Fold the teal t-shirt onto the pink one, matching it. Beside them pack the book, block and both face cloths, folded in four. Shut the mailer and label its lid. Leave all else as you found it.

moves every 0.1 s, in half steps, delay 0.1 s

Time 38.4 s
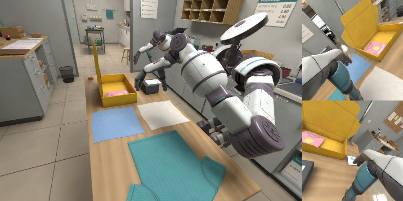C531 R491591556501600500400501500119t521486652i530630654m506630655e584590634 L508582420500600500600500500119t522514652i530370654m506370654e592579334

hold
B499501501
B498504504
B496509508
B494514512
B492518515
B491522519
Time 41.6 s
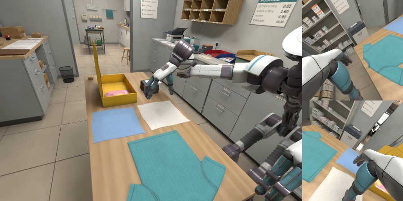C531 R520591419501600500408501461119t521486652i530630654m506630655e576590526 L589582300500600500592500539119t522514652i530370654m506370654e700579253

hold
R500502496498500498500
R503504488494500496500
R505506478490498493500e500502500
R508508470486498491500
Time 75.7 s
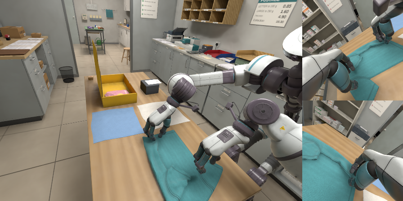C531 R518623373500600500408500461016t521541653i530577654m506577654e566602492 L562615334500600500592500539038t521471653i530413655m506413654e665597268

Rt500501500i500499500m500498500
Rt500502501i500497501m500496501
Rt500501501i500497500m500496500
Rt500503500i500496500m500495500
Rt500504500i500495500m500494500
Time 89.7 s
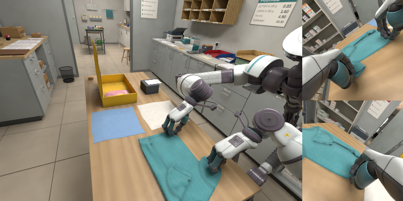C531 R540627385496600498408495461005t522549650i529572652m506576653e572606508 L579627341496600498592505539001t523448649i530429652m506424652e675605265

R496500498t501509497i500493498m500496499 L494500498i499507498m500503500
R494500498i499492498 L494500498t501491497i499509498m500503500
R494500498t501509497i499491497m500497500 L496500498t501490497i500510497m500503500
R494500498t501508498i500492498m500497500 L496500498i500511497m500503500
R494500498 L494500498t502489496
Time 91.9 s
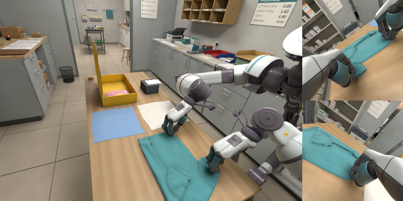C531 R538626384496600498408496461000t521556650i530567654m507565652e571606507 L576624340496600498592504539000t522446650i530429653m506433652e674604266

R496484498502500492500i500486494m500497499 L488462493502500492500e480472499
R494484498502500492500t503514494 L484462493502500492500
R494488496504500494500 L480464493504500494500
R492488496504500494500 L476464491504500494500
R492488496502500492500 L477468489502500492500
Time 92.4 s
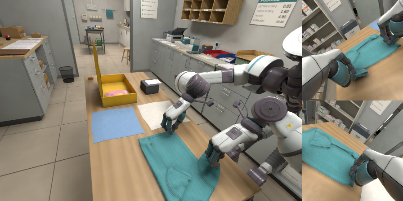C531 R537622383502600501408503461000t521556650i531567654m506565652e569603503 L572614338502600501592497539000t522446650i530429653m506433652e668598266

R490490497502500492500 L473470488502500492500
R490492497502500494500 L469472488502500494500
R490494495502500494500 L467476486502500494500
R490494493502500492500t502509496i498489496m500498500e493486488 L467480484502500494500
R488494495504500492500t501501499i499495498m499501501 L463480484502500494500
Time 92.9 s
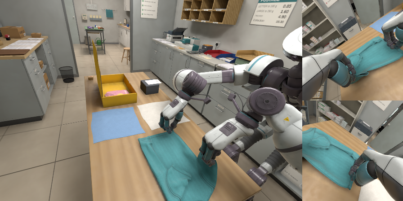C531 R535620382509600503408510461000t521556650i531567654m506565652e567601500 L564607335510599504591490539000t522446650i530429653m506433652e661594269

R486494495504500494500t500494501i500499500m499503502 L459480484502500494500
R486498495502500494500t500494501i501500500 L459486482504500494500
R486498495502500494500 L459492482504500494500e477484511
R486500495502500492500t501504499i499496499m500499499 L461498482502500494500t502487495
R488500495502500492500t500496502i499500501m500498501 L461504484502500494500
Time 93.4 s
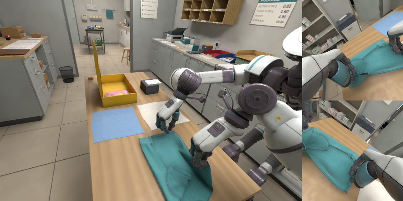C531 R532619381515599506409516461000t521550651i531567654m505567654e566599496 L554603331515599507591483539000t522446650i530429653m506433652e654590272

R488502497502500494500t500498502i500499501m500497501 L463512486502500494500
R488504495502500494500t500499501i500498500 L463518484502500494500i499514495
R488506495504500492500t500503500i500498500 L465522486502500494500
R488506495504500492500t501508497i499493497m501497498 L465524486502500494500
R490504497502500494500t502516494i499488495m501494497 L473522488502500496500t503486495m501503499
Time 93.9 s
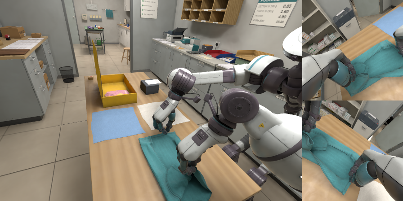C531 R529620380522597509411524462000t521549653i530565655m505564655e564598492 L544607327522597509589476538000t521446650i529430654m506433652e648589276

Rt503521492i499485494m501493497
R500500500t502512496i499491497m500497499 L498502500500500500500
Rt501504499i500496499m500500499
Rt501498500i500499500m499502500
Ri500499500
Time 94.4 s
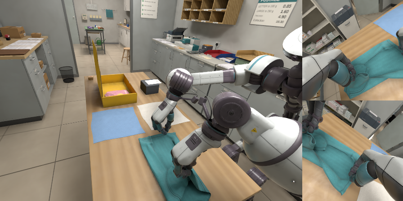C531 R528620380525596510411527462000t520551652i530564655m506562653e564598490 L541609325525596510589473538000t521446651i529429654m506433652e646590278

hold
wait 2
Ri500499499
hold
hold
R508494502498500504500 L492508498500500498500
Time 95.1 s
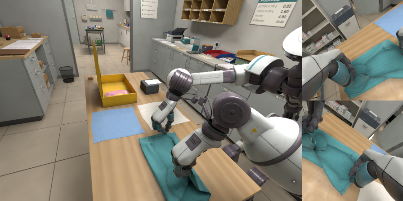C531 R528620380525596510411527462000t520549652i530564654m505564654e564598490 L541609325524596510589473538000t521446651i529429654m506433652e646590278

R516486503495500510500t501500500i500501500m500502500 L486514495502500496500
R518486505495500512500t501495501i500507501m500507501 L484516495502500494500
R520488505495500510500t501497501i500505501m500505501 L484516493502500494500
R520490503495500510500t501495501i499506500m500506501 L484516495502500496500
R520492503495500510500t500499500i499502499m500502500 L486516493502500496500
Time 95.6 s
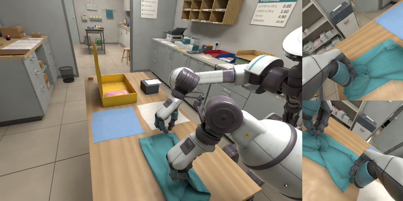C531 R530618381518598507410519462001t521547653i530568655m505568654e565598494 L538612324528595512588470537000t521446651i529429654m506433652e644590280

R520494503495500512500t500496500i500505500m500505500 L488516493
R522496503495500510500t500499500i500501500m500501500 L490516495500500496500
R522498501497500510500t500496500i500504500m500504500 L490514497
R520500501498500508500t500499500i500501500m500501500 L490512497502500498500
R522502501496500508500t500496500i500505500m500505500 L490514495
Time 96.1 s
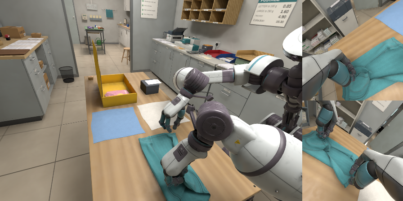C531 R536616381508600503408509461010t521543653i530573655m505573655e566600498 L535616323532594513586466537000t521446651i529429654m506433652e641591282

R522502503496500508500t500498500i500501500m501502500 L490514495500500498500
R524502503498500508500t500495500i500504500m501504500 L492512498500500498500
R524504501498500508500t500498500i500501500m500501500 L492512496
R524506501498500508500t500496500i500504500m500504500e503500512 L494512496500500498500
R522506501496500508500t500494500i500507500m500507500 L494510498
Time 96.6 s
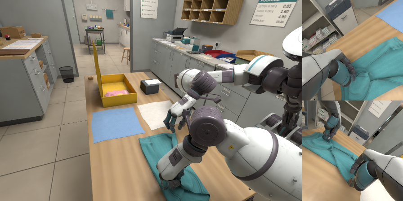C531 R541616382500600500408500461020t521538653i530578655m506578655e568602501 L533620322533593514586464536000t521446651i529429654m506433652e640592284

R514502501t500492500i500508500m500508500 L496506500
hold
hold
hold
hold
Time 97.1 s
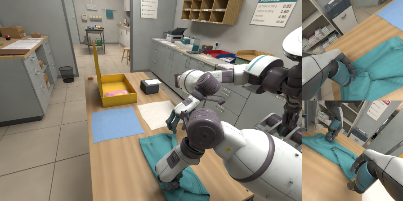C531 R545617382495600498408495461036t521530653i530586655m506587655e568602503 L532622322534593514586463536000t521446651i529429654m506433652e639593285

hold
L500500500502500498500
hold
L500500500500500500500
R500502500t501501500
R494506496i500499500m500499500
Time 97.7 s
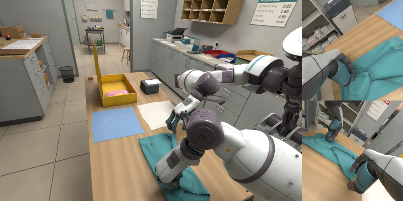C531 R545617382496600498408495461037t521529653i530586655m506587655e568602503 L532622322534593515585462536000t521446651i529429654m506433652e639593285

R486512493t500502500m500498500
R482516491t500503500i500498500
R484514491t500501500i500499500
R490514493t500501500i500499500m500499500
R492514496t500507499i500495499m500497499
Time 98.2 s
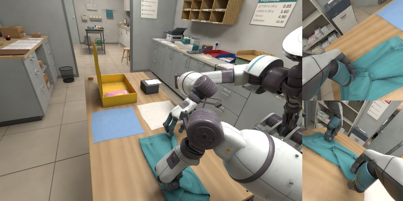C531 R542620380496600498408495461032t522532653i530585655m506585655e568603502 L532622322534593515585463536000t521446651i529429654m506433652e639593285

R494514498t500501500i500499500m500499500
R496512498t500499500
R498512500
R500512500
R500512500
